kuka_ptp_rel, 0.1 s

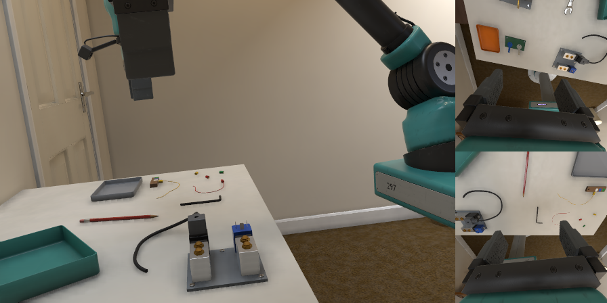R joints -6 32 90 -23 62 17, 656 -291 265, 0 0 -100, 0 -100 0, 94. L joints -11 34 82 -21 70 11, 678 245 310, 0 0 -100, -14 -99 0, 94. Camera 720 667 301, -24 -95 -19, -96 26 -10

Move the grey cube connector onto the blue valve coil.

L: PTP_REL {A1 -0.96, A2 0.09, A3 1.90, A4 -0.18, A5 -1.61, A6 -2.71}
